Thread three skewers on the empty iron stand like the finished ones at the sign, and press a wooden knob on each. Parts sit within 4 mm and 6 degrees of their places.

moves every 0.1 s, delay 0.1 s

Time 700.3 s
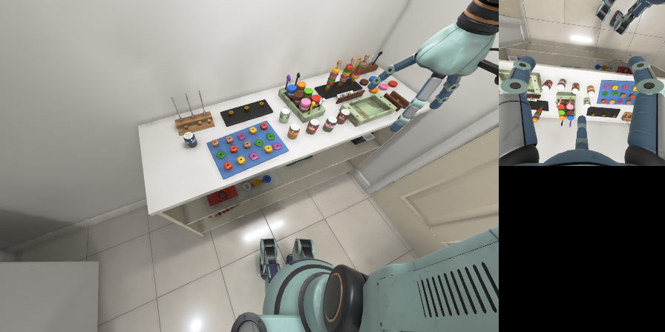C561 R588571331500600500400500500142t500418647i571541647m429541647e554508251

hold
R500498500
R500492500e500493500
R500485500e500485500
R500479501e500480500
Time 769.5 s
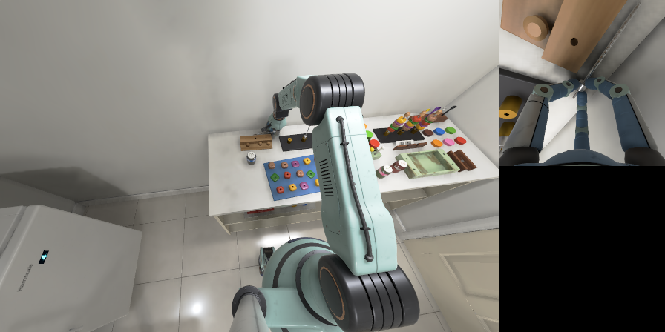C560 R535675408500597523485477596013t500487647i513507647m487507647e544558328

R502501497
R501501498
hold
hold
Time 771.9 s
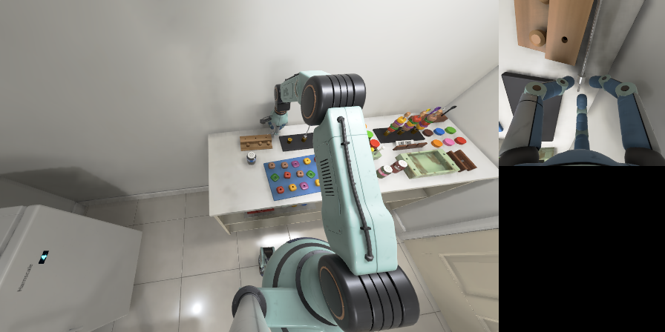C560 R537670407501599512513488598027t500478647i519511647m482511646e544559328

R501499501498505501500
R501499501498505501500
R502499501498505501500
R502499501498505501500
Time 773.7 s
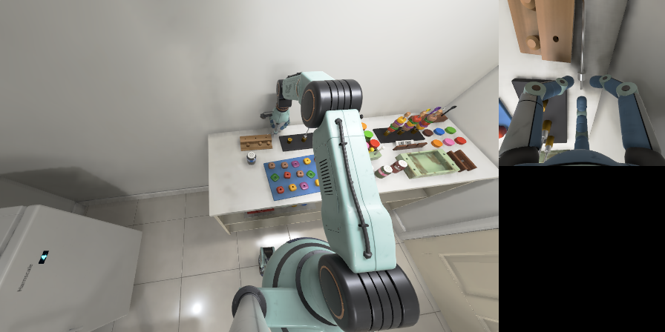C560 R538670407499600505529496595032t500477647i520511647m476513646e546562330

hold
hold
hold
hold
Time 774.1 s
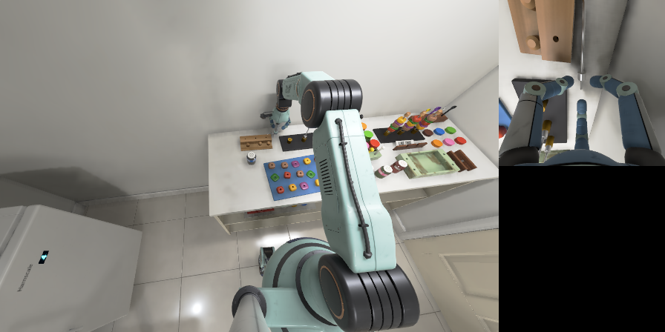C560 R538670407499600505529496595038t500477647i520511647m470517646e546562330

R501503501500501500500
R501507501
R501510501499501500500
R501510501
R501511501500501500500
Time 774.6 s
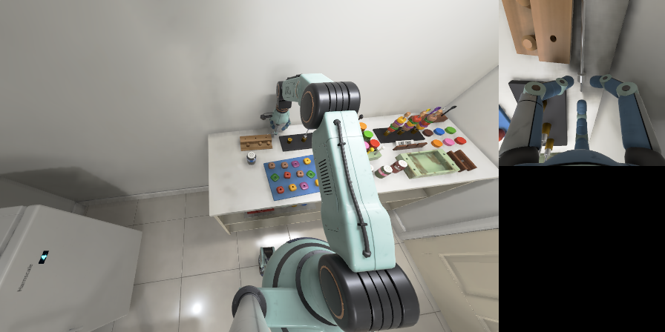C560 R538672408499600504530496595038t500477647i520511647m470517646e546565330

R500511500
R500507500
R500503500
R500501500
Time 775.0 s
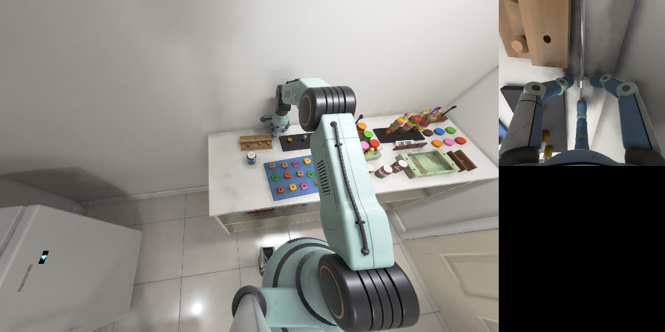C560 R538676408499600504531496595038t500477647i520511647m470517646e546568331

hold
hold
hold
Rt500500499
hold
hold
hold
Rt500500501
R500501500
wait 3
R499501501499500500500
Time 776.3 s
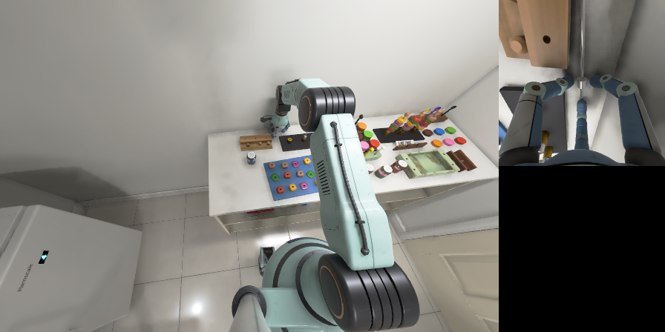C560 R538677408499600504531496595038t500477647i520511647m470517646e546568331

R499501501497500499500t500499500
hold
Rt500498500
hold
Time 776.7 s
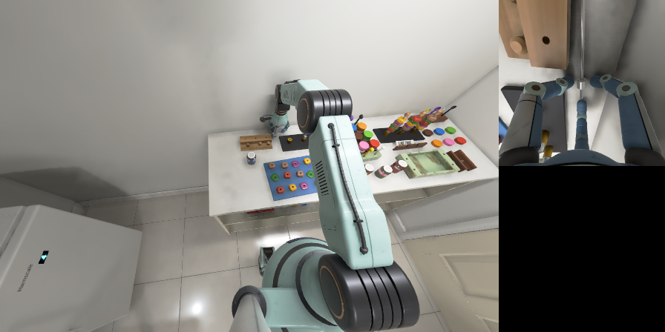C560 R538677408500600501531499595038t500477647i520511647m470517646e545570332

hold
Rt500498500i496497501
Ri490494495
Rt500506501i490495496
Ri495498501
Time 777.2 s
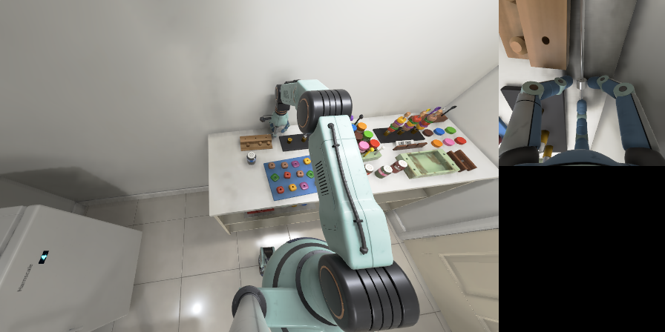C560 R538677408500600502531499595035t500475646i514508645m470517646e545570332

Ri491495495
Ri491494495
Ri492494495
Rt500503499i499496499
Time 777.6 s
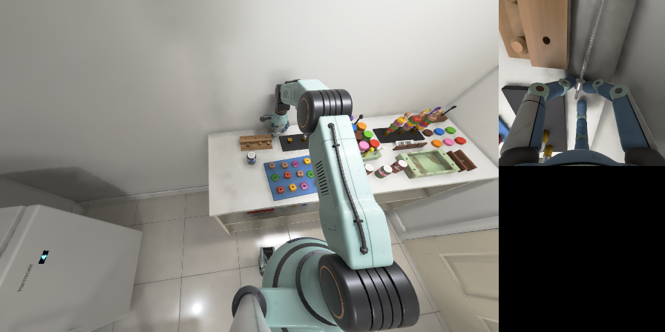C560 R538676408500600502531499595027t500480648i506506642m470517646e545570332

R500502500i501496501
Rt500504499i502496501
hold
Ri502496500
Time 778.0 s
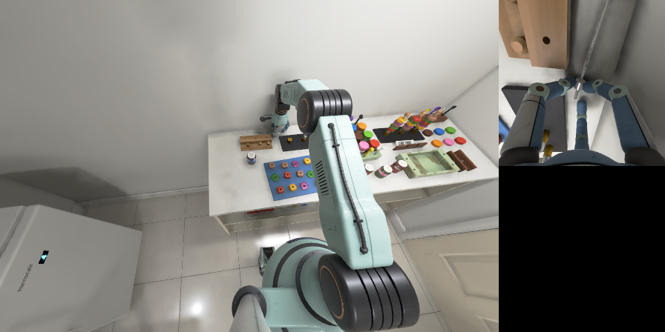C560 R538676408500600501531499595027t500480648i507506644m470517646e545570332

hold
hold
hold
hold
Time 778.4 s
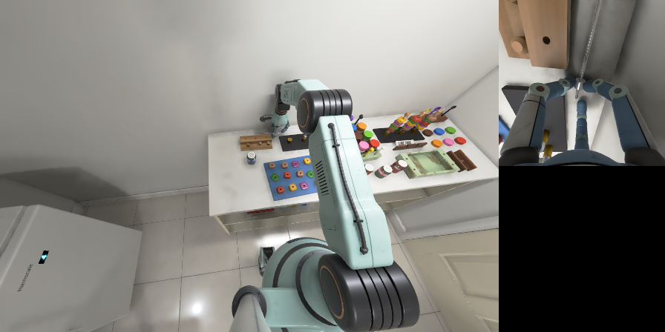C560 R538676408500600501531499595027t500480648i508506644m470517646e545570332

hold
R500501500
R500499500
R500497500
R500495500
R500494500i499497499
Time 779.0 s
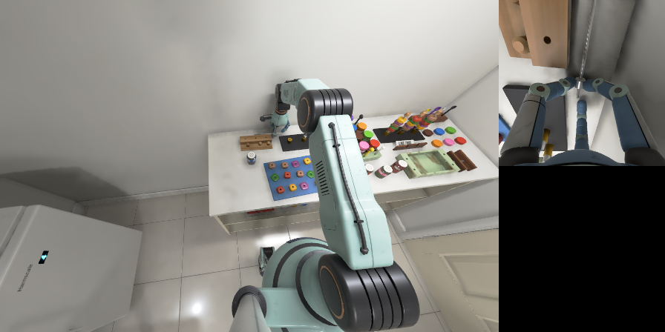C560 R538676408500600501531499595027t500481648i510505645m470517646e545569332

R500495501
Ri498497498
R500499500i497497498
Rt500502499
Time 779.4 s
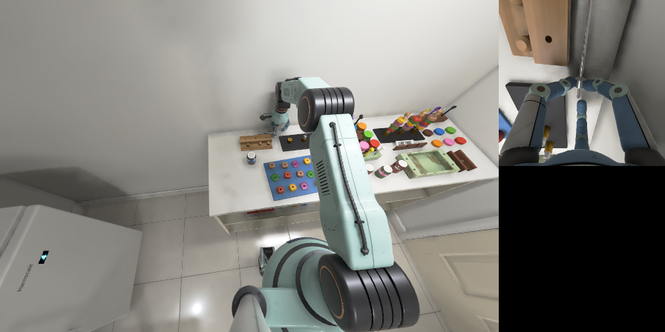C560 R538674408500600502531498595027t500481648i510505645m470517646e545568331

hold
hold
Rt500513495
Rt500514495
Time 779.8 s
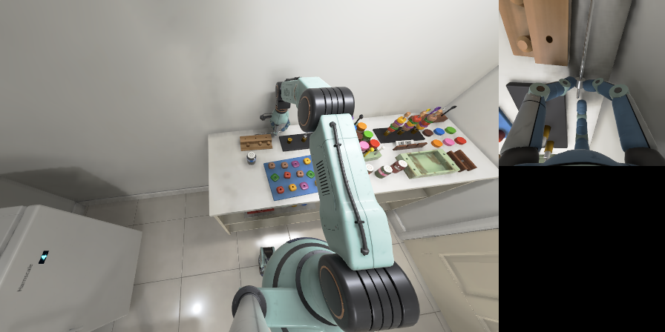C560 R538674408500600502531498595027t500481648i509505644m470517646e545568331

hold
hold
hold
hold
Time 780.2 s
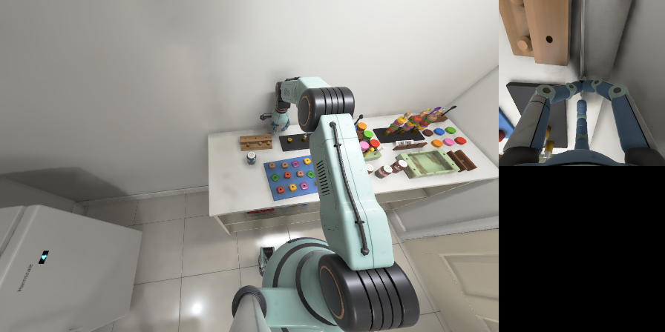C560 R538674408500600502531498595018t500493644i508504644m470517646e545568331

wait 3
R500498500
R500496500
R500495500
R500495500
hold
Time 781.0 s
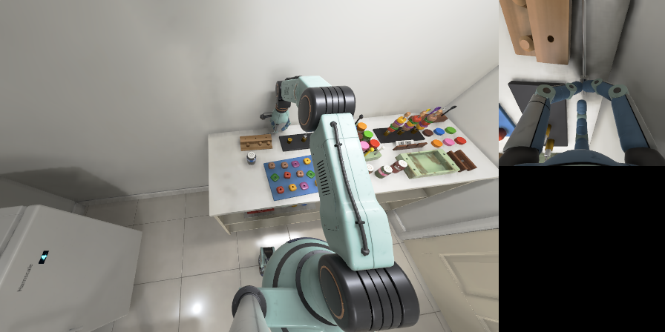C560 R538672408500600502531498595018t500493644i508504644m470517646e545567331

hold
hold
hold
Rt500491502i506504502
hold
